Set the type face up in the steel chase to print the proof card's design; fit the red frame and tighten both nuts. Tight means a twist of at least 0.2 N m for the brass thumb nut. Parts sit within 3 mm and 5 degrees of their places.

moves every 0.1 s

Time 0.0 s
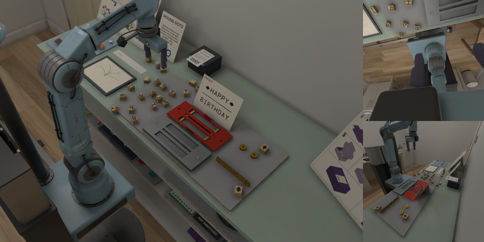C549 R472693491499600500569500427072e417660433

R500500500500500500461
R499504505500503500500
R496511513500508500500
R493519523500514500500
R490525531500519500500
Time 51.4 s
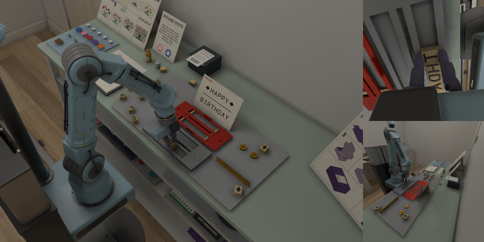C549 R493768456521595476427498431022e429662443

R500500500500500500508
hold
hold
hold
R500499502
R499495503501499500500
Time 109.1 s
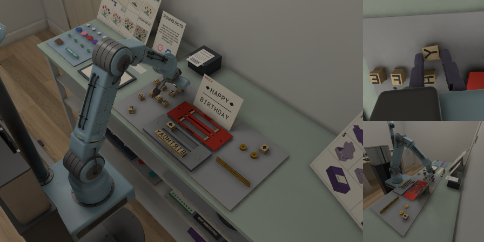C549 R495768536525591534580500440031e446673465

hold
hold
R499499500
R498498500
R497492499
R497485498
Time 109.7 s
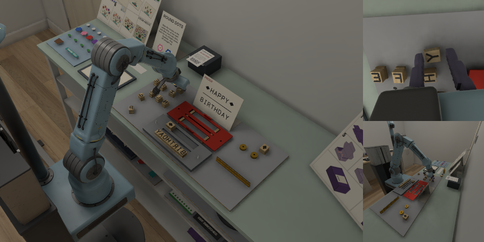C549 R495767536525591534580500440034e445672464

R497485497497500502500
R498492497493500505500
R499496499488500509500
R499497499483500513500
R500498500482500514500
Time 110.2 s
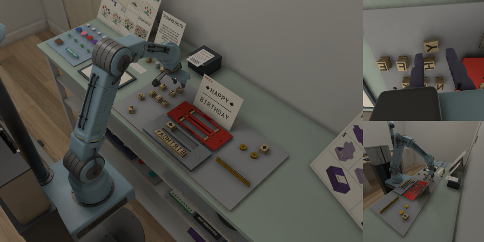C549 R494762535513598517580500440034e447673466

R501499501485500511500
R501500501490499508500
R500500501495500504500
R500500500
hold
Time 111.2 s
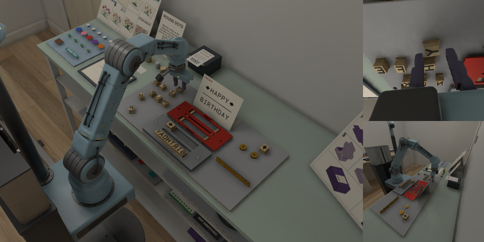C549 R494767535500600501579500439034e453680474

R500511499
R501506499500500500482
R501502499
hold
hold
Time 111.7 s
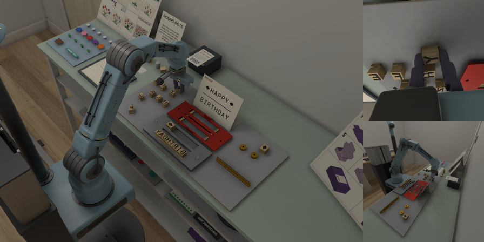C549 R494771535500600501579500439023e454681475

hold
hold
R500497500500500500490
R500488500
R500476500500503500500
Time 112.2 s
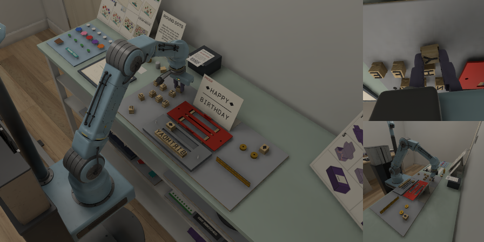C549 R494768535500600501579500439022e454680474

R500462499500511500500
R500451498500520500500
R500444492500526500500
R500442485500528501500
R500447472501529501500
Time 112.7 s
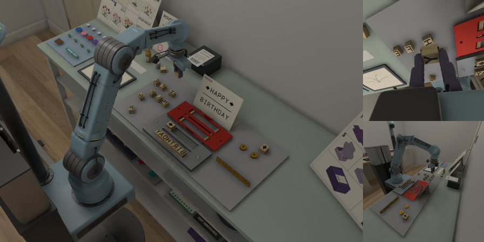C549 R494742532501600501551500414022e446674468

R501456460500529501500
R502470449500529501500
R503481442500529501500
R502493439500528501500
R502505439500529501500
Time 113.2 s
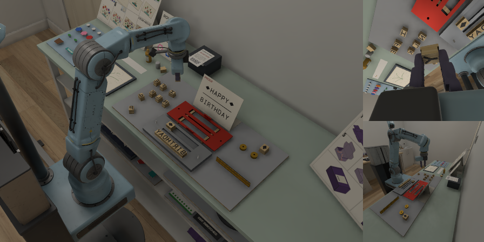C549 R495727504500600502498502400022e435665450

R503517441500529500500
R503527444499529500500
R502539454499529501500
R502548465500529501500
R501549480500525500500
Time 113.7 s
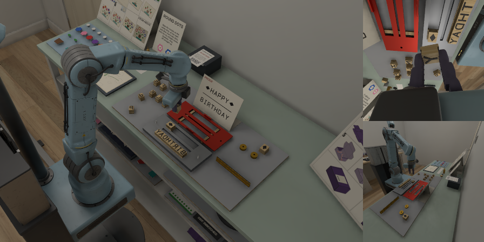C549 R497744478500600501447501415022e430662441

R501546490500522500500
R500535497500515500500
R500524499500508500500
R500512500500504500500
hold
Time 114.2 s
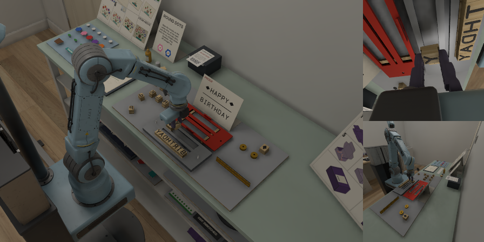C549 R497761475500600501427501431022e436664445

hold
hold
hold
R498505500497499503500
R497509499494499506500
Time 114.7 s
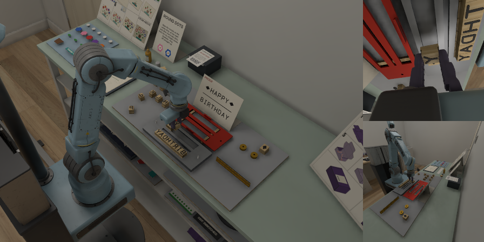C549 R496762475497600498428496431022e437664446

R499511500495500506500
R500511500497500504500
R500510500
R500507501499500500500
R499504502
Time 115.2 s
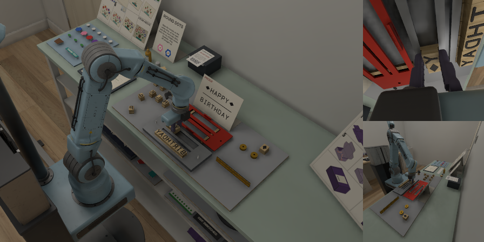C549 R496767475492599493428490432022e441666451

R499502503501500499500
R499502503504500497500
R498503503505500495500
R498503503504500495500
R499503502504500496500
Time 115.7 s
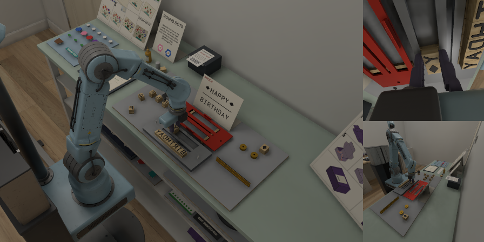C549 R495768476498600499427498431022e439665449

hold
hold
hold
R500500500500500500500
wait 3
R500500500500500500510
R500500500500500500508
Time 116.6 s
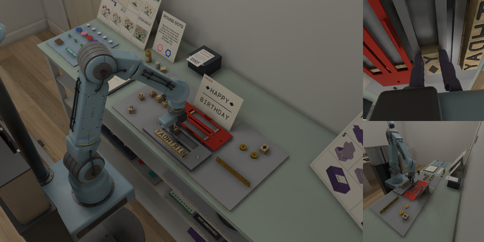C549 R495768476499600500427499431023e439665448

hold
hold
R500499501
R501497502
R501493502501499500500
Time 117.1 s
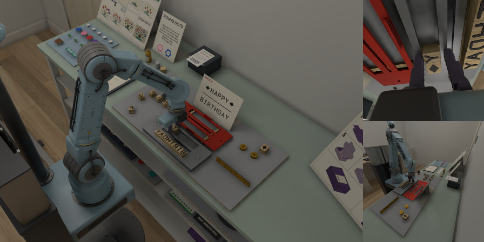C549 R495768476499600500427499431031e439665448

R500484501500498500500
R494477503500494500500
R482476511500487500500
R469481519500482499503
R458491525500478499500
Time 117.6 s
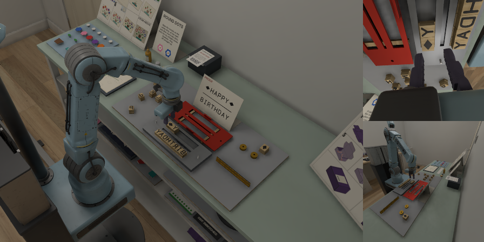C549 R488757481500600500441500419031e430662443

R453499528500477500500
R451503529500477500500
R451503529500477500500
R452503529500477500500
R453503528500477500500
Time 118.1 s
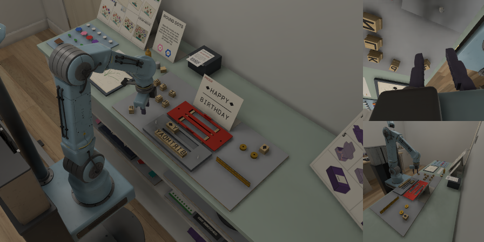C549 R462758496500600500481500402034e422661441

R458503525500480500500
R466506520500483500500
R479510513501489500500
R489510507501494501500
R496506503
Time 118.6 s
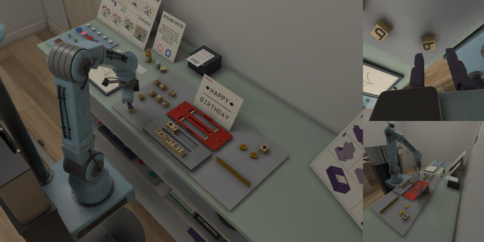C549 R446762505500600501507501400034e421661445

R500502500500500500500
hold
R500500500
R500502501
R500509503
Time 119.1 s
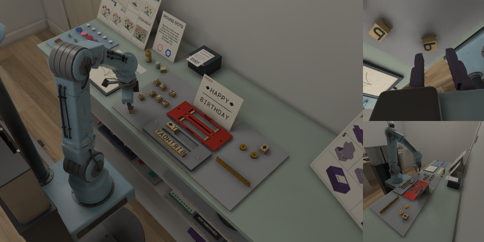C549 R446763505500600501507501400034e421662445

R500515504
R500516502
R500514499
R500509498500501500500
R500505498500501500482
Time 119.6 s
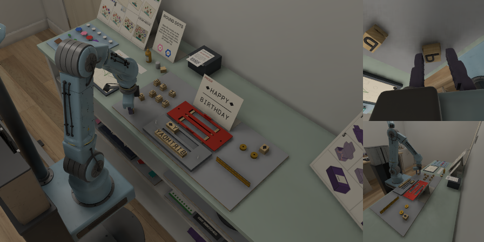C549 R446770506500600501506501400033e424663450

hold
hold
hold
hold
hold
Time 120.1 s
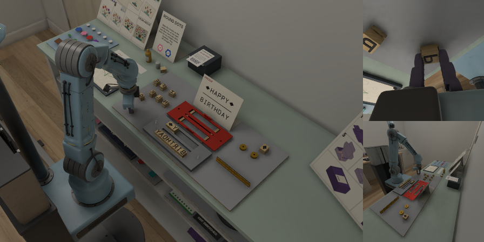C549 R446770506500600501506501400023e424663450

R500495500500500500490
R500484500
R504472497500504500500
R515465491500512500500
R528468482500519501500
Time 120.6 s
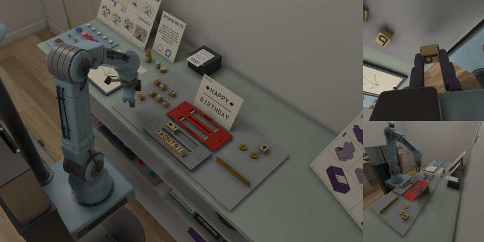C549 R450758503500600501494501400022e421661443

R543482472500522501500
R552496466499523500500
R555502465499524500500
R556502464500524500500
R556502464500524500500
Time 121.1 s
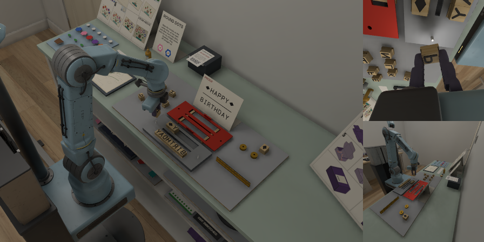C549 R479756485499600501452500412022e425661440

R553502465500523500500
R548504469500521500500
R538506475500516499500
R524511484500510499500
R513512492500506500500
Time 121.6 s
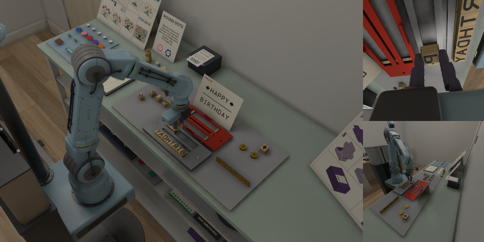C549 R499759472500600501428501430022e435664444

hold
R501501500
hold
hold
R499506500496500503500
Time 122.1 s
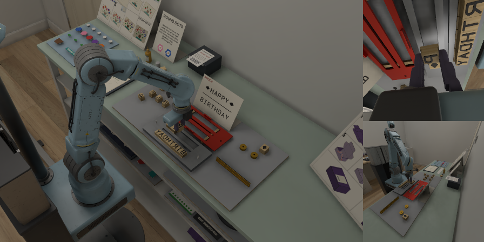C549 R500760471499600500427500431022e437664445

R499511499494500505500
R500513499494499505500
R500511499496500504500
R500509501498500502500
R500507501
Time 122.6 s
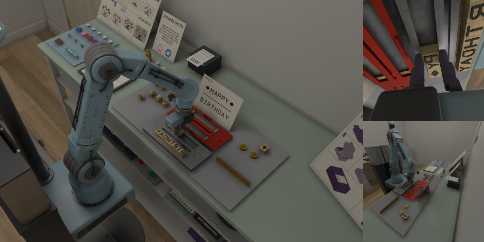C549 R499766471492599493428489431022e443667450

R499504502
R499502503501500499500
R498502503503500497500
R498503503505500495500
R498503503505500495500
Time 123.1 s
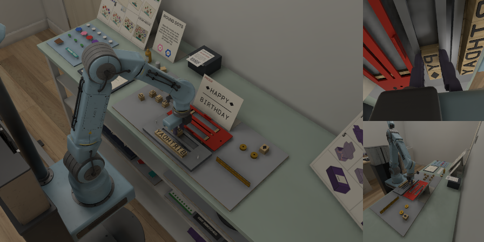C549 R498768472497600497428496431022e442666449

R499502502504500496500
hold
R500501501
hold
hold
R500500500500500500500
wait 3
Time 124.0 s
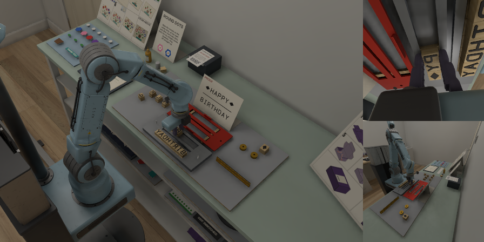C549 R498769472500600499428499431022e440666448

R500500500500500500510
R500500500500500500508
hold
hold
R500499501
R501497502
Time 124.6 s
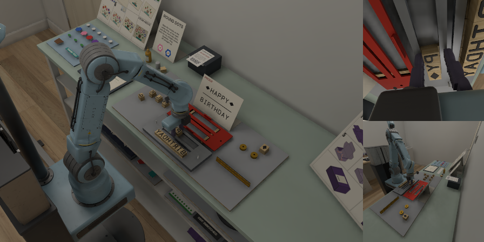C549 R498768472500600499428499431031e440666448

R501493502500499500500
R500484501500497500500
R496477505500493500500
R486475516500485500500
R477480528500477500503
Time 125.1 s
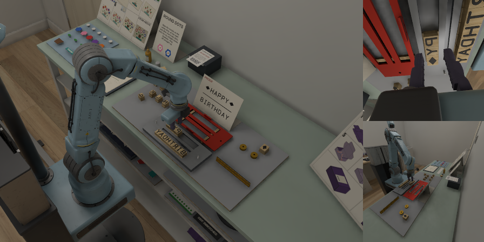C549 R496759476500600499437499423031e435664445

R469490536500473500500
R464499541500472500500
R462502544500471500500
R464502544500471500500
R463503544500471500500
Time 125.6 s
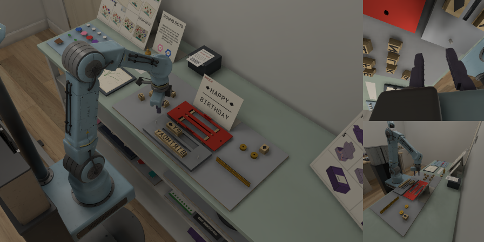C549 R477757498500600499485499401034e430663447

R462503544500472500500
R462502544501471500500
R465502542501472500500
R468503537500475500500
R475506530500481500500
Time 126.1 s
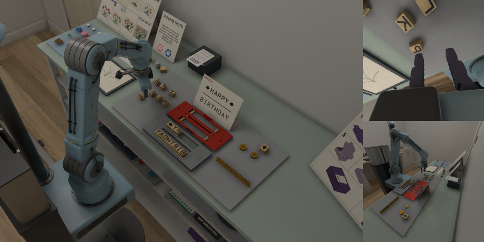C549 R458759520501600500536499407034e429665457

R484510519500487500500
R492511510500493500500
hold
R499501500
R500500499501500500500
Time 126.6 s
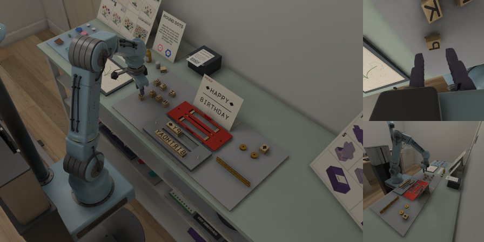C549 R453762526501600500548499412034e430667461

R500500500
hold
R500503500500499501500
R501510498500498501500
R501515497499498500500
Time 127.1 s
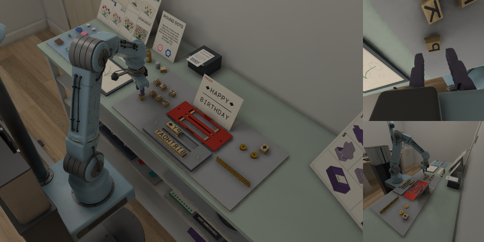C549 R453764525500600500549500413034e430667462

R500516498
R500514499500499500500
R501509499
R501504499500500500482
hold
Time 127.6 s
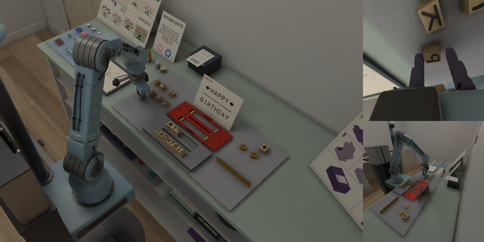C549 R453770525500600500550500414033e432668464

hold
hold
hold
hold
R500496500
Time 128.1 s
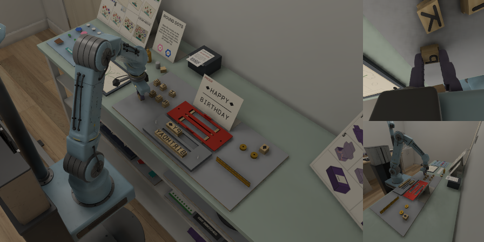C549 R453770525500600500550500414023e432668465

R500485500500499500490
R503472496500493500500
R509464487500480500500
R517467476500470500500
R526482466500467500500
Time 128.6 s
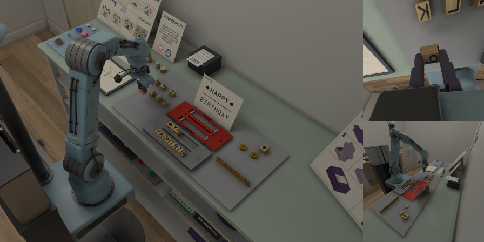C549 R457756519500600500571500430022e429664454

R531495460500466500500
R531500457499466500500
R531501457499467499500
R531502459500468499500
R531502458500467500500
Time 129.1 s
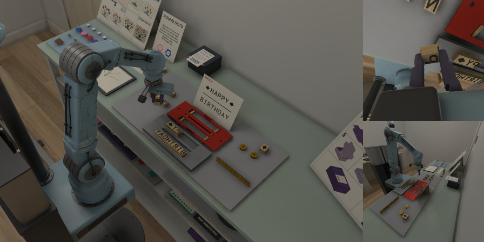C549 R474756497500600500599500485022e429662443

R530501458500467500500
R531501458499467499500
R531501458499467499500
R530502459500467500500
R530503460500468500500
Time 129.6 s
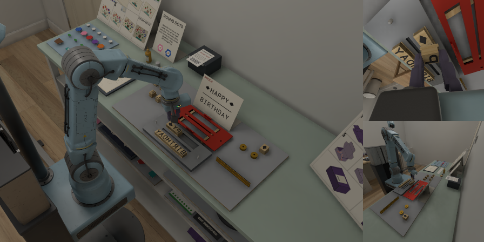C549 R491756474499600500589500545022e432662438

R525506467500474499500
R516511479500483499500
R508511489499490500500
R503506496
hold
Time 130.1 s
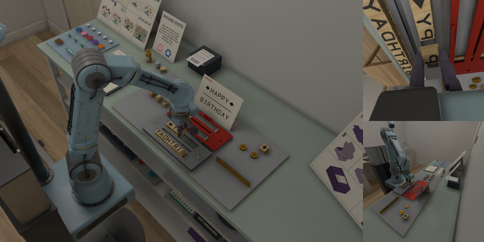C549 R499760464500600500572500569022e437663438

hold
hold
R501505498498500502500
R501510497496500505500
R501512498496500505500
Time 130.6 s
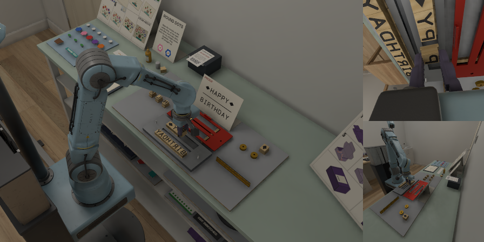C549 R499763463495600496572506569022e440664439

R501510499497500503500
R500509500
R500507501
R499504502
R499503503501500499500
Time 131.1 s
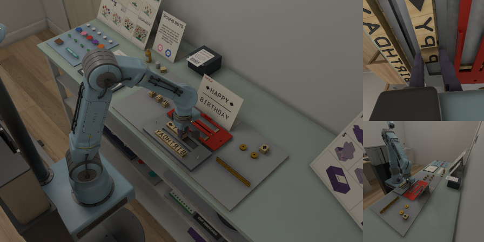C549 R499767463494600495572508569022e443665440

R498503503503500497500
R497503502504500495500
R498504501504500495500
R499504501503500497500
R499502500502500499500
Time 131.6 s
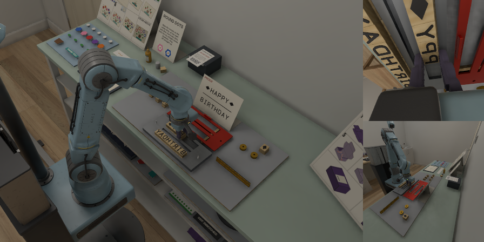C549 R498769464500600501573499569022e441664439

R499501500
hold
hold
R500501500500500500510
R500501500500500500508
hold
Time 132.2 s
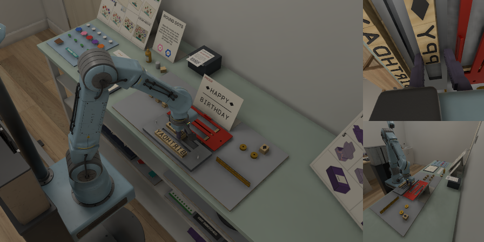C549 R498769464500600501573499569031e441664439

hold
R500499500
R499496499
R498489499
R499479501500501500500
R497474512500503500500
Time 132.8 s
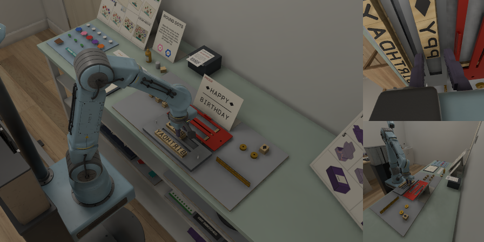C549 R497764464500600501573499568031e437663438

R493476530500505500500
R490484547500507500503
R488494558500508500500
R487501563500508501500
R486502565500508501500
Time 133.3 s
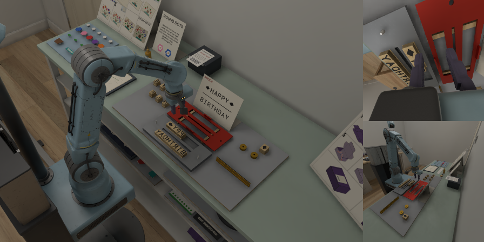C549 R492757489500600501581499559034e437664445

R486503564500508500500
R486503564500508500500
R486502564500508500500
R486502564501508500500
R486502564501508500500
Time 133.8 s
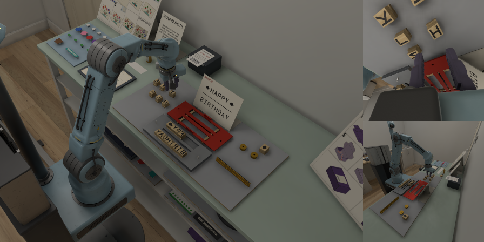C549 R484758524500600500589500545034e444671463

R486503564500508500500
R486503564500508500500
R486503565500508500500
R487503560501508500500
R488503553501507500500
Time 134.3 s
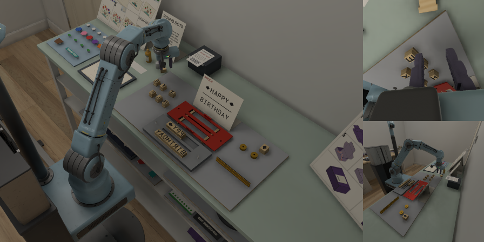C549 R476760559500600500595500531034e447685487

R492506541500505500500
R495511525500503500500
R497510513501502500500
R499505505
hold
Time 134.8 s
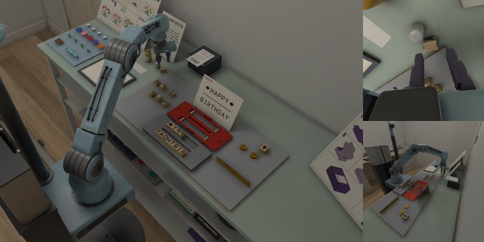C549 R474763572500600500597500525034e446694497

hold
hold
R499509498
R497518497499501501500
R498520498
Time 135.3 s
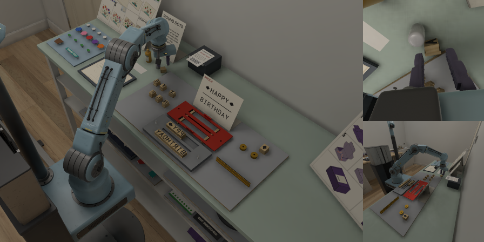C549 R473768571499600499597501525034e447694497

R500517499
R501511500
R502507500
R501503500
hold
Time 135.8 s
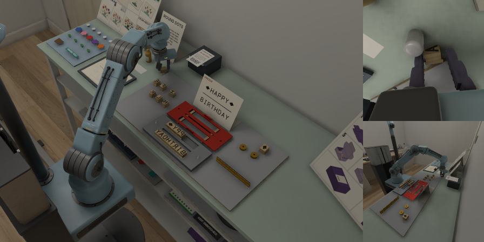C549 R474773571499600500597501525034e448696498

R500500500500500500478
hold
hold
hold
hold
